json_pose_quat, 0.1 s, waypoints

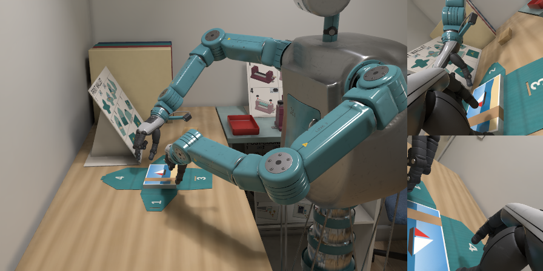R 553 -254 54, 21 23 -95, 75 58 31, 27, tips 15 18 124, 15 76 126, 7 44 75. L 484 -103 53, 6 -34 -94, -15 93 -34, 27, tips 15 -18 124, 15 -76 125, 6 -43 74. Base. Camera 685 1042 590, -23 -91 -34, -97 25 0
{"right": {"position": [0.553, -0.254, 0.054], "rotation": [0.046, 0.433, 0.888, 0.150], "gripper": 0.027, "thumb": [0.015, 0.018, 0.124], "index": [0.015, 0.076, 0.126], "middle": [0.007, 0.044, 0.075]}, "left": {"position": [0.484, -0.103, 0.053], "rotation": [0.015, -0.081, 0.981, -0.173], "gripper": 0.027, "thumb": [0.015, -0.018, 0.124], "index": [0.015, -0.076, 0.125], "middle": [0.006, -0.043, 0.074]}, "base": [0.000, 0.000, 0.000]}

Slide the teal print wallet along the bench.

{"right": {"position": [0.560, -0.265, 0.052], "rotation": [0.057, 0.364, 0.916, 0.161], "gripper": 0.028, "thumb": [0.015, 0.017, 0.125], "index": [0.016, 0.076, 0.126]}, "left": {"position": [0.477, -0.114, 0.052], "rotation": [0.016, -0.083, 0.981, -0.172], "thumb": [0.015, -0.017, 0.124], "index": [0.014, -0.076, 0.125], "middle": [0.006, -0.044, 0.074]}}
